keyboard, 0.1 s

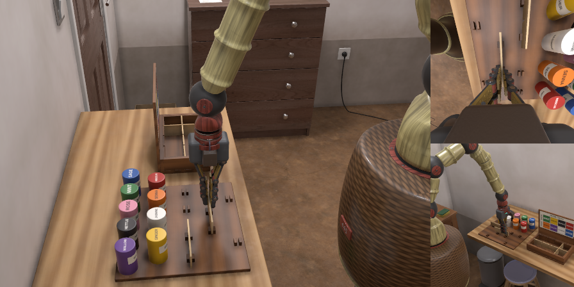R -14 744 909, 0 100 0, -99 0 -10, 3. Base. Camera 809, 0 54 84, 100 0 0

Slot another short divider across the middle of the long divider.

> d3 r11 w12 e3 x3
